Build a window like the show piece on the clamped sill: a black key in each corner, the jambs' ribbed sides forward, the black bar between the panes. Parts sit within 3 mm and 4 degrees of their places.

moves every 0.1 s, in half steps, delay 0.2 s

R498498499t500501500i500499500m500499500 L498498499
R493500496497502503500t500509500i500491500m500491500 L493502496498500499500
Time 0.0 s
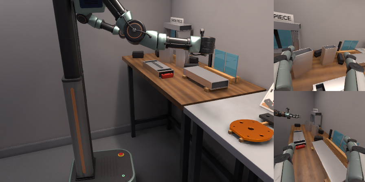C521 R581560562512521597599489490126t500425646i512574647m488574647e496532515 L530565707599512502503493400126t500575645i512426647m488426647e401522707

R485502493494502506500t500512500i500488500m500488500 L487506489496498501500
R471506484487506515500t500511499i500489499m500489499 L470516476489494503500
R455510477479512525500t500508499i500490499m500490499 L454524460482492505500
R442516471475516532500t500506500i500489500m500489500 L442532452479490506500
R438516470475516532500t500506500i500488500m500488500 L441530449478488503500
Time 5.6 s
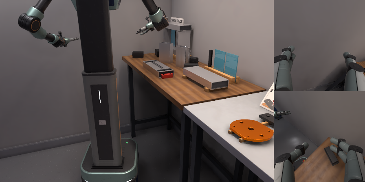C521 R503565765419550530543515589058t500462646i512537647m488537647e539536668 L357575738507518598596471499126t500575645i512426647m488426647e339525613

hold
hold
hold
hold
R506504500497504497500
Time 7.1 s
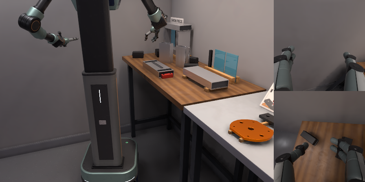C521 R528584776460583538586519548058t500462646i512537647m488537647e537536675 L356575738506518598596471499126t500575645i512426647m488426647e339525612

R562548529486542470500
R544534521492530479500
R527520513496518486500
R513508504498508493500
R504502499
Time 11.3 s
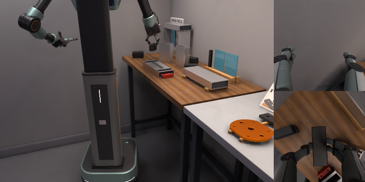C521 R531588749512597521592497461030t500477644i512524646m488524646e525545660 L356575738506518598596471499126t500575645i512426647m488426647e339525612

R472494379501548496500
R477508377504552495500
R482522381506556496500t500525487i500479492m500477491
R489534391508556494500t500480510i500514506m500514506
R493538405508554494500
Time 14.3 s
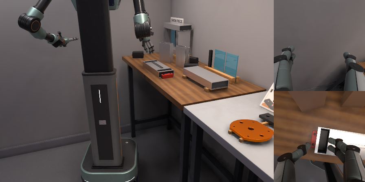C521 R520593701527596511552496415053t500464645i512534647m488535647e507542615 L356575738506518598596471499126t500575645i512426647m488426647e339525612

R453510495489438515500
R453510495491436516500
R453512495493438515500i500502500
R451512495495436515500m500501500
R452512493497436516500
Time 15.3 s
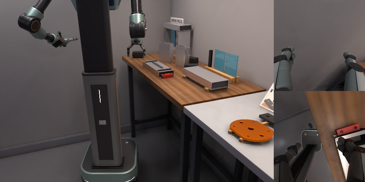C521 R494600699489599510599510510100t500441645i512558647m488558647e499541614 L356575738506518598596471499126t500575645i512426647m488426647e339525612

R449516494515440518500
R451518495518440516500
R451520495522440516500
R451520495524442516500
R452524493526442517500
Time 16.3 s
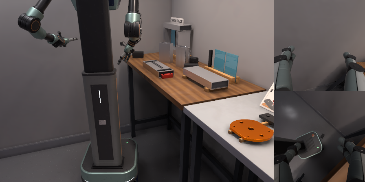C521 R467611696451586513535505594100t500441645i512558647m488558647e492540611 L356575738506518598596471499126t500575645i512426647m488426647e339525612

R496504501506492502500
hold
R500498500500500500500
R501500498
B500500501
B497503508
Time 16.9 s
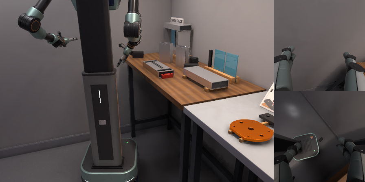C521 R464613696447584514524499597100t500441645i512558647m488558647e491540612 L356575738506518598596471499126t500575645i512426647m488426647e339525612

B492507522
B487512539
B482515554
R496496494 B478518563
B476520568
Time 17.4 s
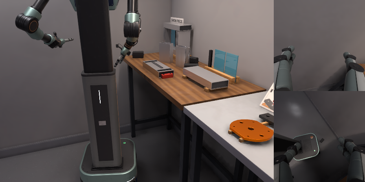C521 R457613694446583509516499599100t500441645i512558647m488558647e490540612 L345575728498518598596472507126t500575645i512426647m488426647e338525604

B475521572
B476520570
B479518562
B482515553
B486512540
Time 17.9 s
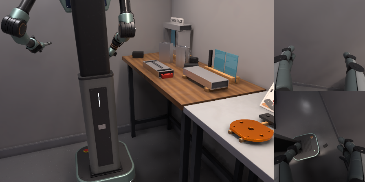C521 R431612683445584496491499600100t500441645i512558647m488558647e484540613 L314575688474518595591471530126t500575645i512426647m488426647e339525568

B492507524
hold
hold
hold
hold
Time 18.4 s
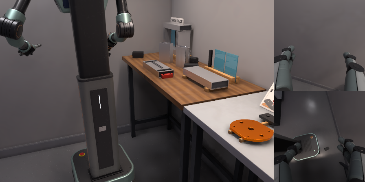C521 R422612677446584491481499598100t500441645i512558647m488558647e481540613 L305575670465518592587471539126t500575645i512426647m488426647e343525550

hold
hold
hold
hold
hold
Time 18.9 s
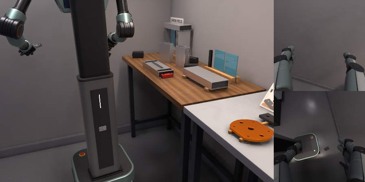C521 R422613678446584490481499598100t500441645i512558647m488558647e481540613 L306575671465518592587471539126t500575645i512426647m488426647e342525550

R498502512499496502500t500498500i500502500m500503500
R493502523497490503500t500489500i500511500m500511500
R486504544496482507500t500488500i500513500m500513500
R477508564494474511500t500491500
R470512587491466514500
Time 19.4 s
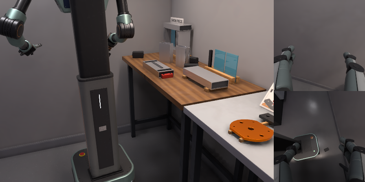C521 R420613681445583487476500597114t500434646i512565647m488565647e481542617 L306575671465518592587471539126t500575645i512426647m488426647e342525550

R465512600491462516500
R469510597493466515500
R473508577496474513500
R481506551497484510500
R489502528498490506500
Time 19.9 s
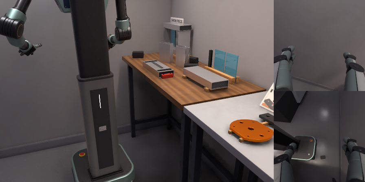C521 R412616703442574465449501586126t500428646i512571647m488571647e476550650 L306575671465518592587471539126t500575645i512426647m488426647e342525550

R497500510
hold
hold
hold
hold
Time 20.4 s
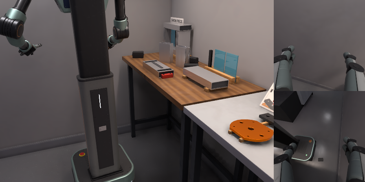C521 R410617709442571460443500582126t500428646i512571647m488571647e471550662 L306575671465518592587471539126t500575645i512426647m488426647e342525550

R500502500 L501502498
R503508499e501510503 L501508498e500510500
R503514499e502518501 L503514499e500518500
R503520499e503526499 L503520499e498524499
R501526498e500530500 L503526499e498528499
R501534498e500536500 L503534499e500536500
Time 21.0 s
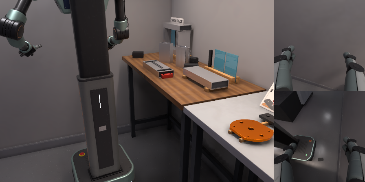C521 R410619709442571460443500582126t500428646i512571647m488571647e471551662 L306577671465518592587471539126t500575645i512426647m488426647e343527550

R501540498499500502500e499540502 L503540499e502542501
R502546501e499542504 L501546498e503546503
R502552501e499542504 L500552500e505550504
R502548501e497542501 L502548501e503548503
R501544498e498544499 L503544499e502544501
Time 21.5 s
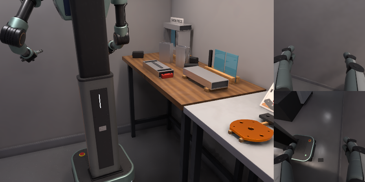C521 R410629709442570460443500582126t500428646i512571647m488571647e471561662 L306587671465518592587471539126t500575645i512426647m488426647e343537550

R501540498e501544498 L503540499e498542499
R501542498e500542500 L501542498e500542500
R503540499e500542500 L501540498e498542499
R502540501e500542500 L501540498e500542500
R502542501e500542500 L503540499e500542500
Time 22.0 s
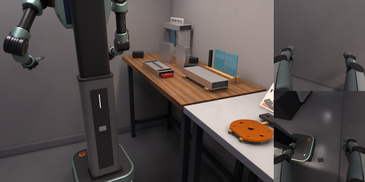C521 R410641709442570460443500582126t500428646i512571647m488571647e471572663 L306599671465518592587471539126t500575645i512426647m488426647e344549551

R501540498e498542499 L503540499e500542500
R501542498e498542499 L503542499e500544500
R501542498e500544500 L501540498e500544500
R502538501e500542500 L500538500e498542499
R502540501e500542500 L502542501e500544500
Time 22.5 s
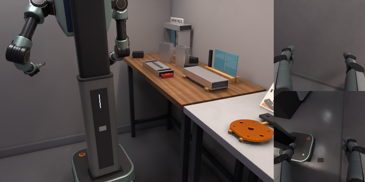C521 R410652709442570460443500582126t500428646i512571647m488571647e471583663 L306611671465518592587471539126t500575645i512426647m488426647e344560551

R501542498e500542500 L503542499e500542500
R501542498e498544499 L501542498e500542500
R501538498e501542498 L501538498e498540499
R503538499e500542500 L503538499e500540500
R503540499e500542500 L503538499e500542500
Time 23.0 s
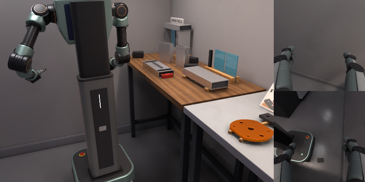C521 R410664709442570460443500582126t500428646i512571647m488571647e471595663 L306622671465518592587471539126t500575645i512426647m488426647e344571551

R502544501e499542502 L503542499e502544501
R500544500e497542501 L500542500e500544500
R500538500e500542500 L500540500e500542500
R501536498e501542498 L501538498e498540499
R503540499e500542500 L503540499e500542500
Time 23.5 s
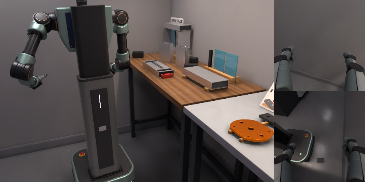C521 R410675709442570460443500582126t500428646i512571647m488571647e471606663 L306633671465518592587471539126t500575645i512426647m488426647e344582551

R503540499e500542500 L503538499e500542500
R500544500e500544500 L501542498e500544500
R500544500e498544499 L501542498e500544500
R500542500e498542499 L500542500e500544500
R501540498e500542500 L502542501e500544500
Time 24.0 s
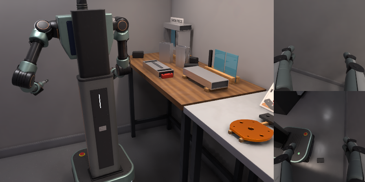C521 R410686709442570460443500582126t500428646i512571647m488571647e471617663 L306644671465518592587471539126t500575645i512426647m488426647e344594551

R501538498e501542498 L503540499e500542500
R503542499e500544500 L503542499e500544500
R502542501e500544500 L501542498e500544500
R500542500e500544500 L500540500e498542499
R500542500e498544499 L500540500e498542499
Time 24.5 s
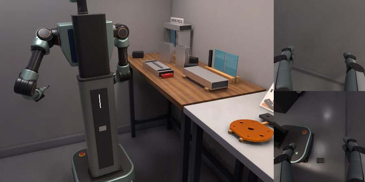C521 R410697709442570460443500582126t500428646i512571647m488571647e471628663 L306656671465518592587471539126t500575645i512426647m488426647e344605551

R501542498e500542500 L503542499e500542500
R503542499e500542500 L503542499e502542501
R503540499e500542500 L501540498e500542500
R500536500e501542498 L500534500e496540499
R500528500e501542496 L500528500e493534496
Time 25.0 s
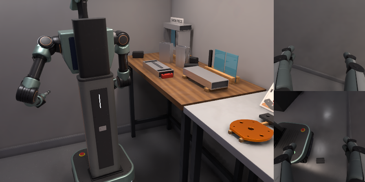C521 R410709709442570460443500582126t500428646i512571647m488571647e471640663 L306667671465518592587471539126t500575645i512426647m488426647e344616551

R501522498e501536496 L503522499e493528496
R503516499e501524498 L503516499e497520497
R501510498e500510500 L501508498e500510500
hold
hold
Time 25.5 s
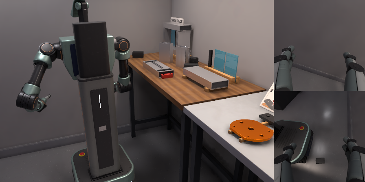C521 R410716709442571460443500582126t500428646i512571647m488571647e472649662 L306674671465518592587471539126t500575645i512426647m488426647e342625550

hold
L502500501
R502504501 L502504501
R502510501e500512500 L503510499e500512500
R502516501e500522500 L501516498e496518499
